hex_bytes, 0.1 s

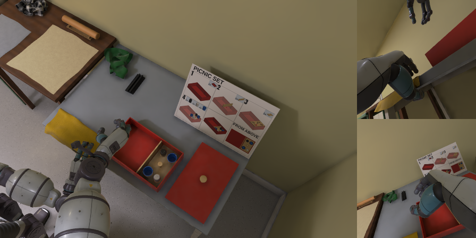R -252 1014 466, -36 62 70, 89 0 46, 40, tips 22 28 153, 30 88 154, 6 88 154. L -401 1288 466, 22 38 90, -8 93 -37, 61, tips 21 -16 154, 30 -98 155, 6 -98 155. Base. Camera 1287, 1 90 45, 100 -1 0

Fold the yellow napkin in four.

800800800800800800AAF8008008008008008008008008007F68047DD8008008008C58017E380080080F80080080F800800800800
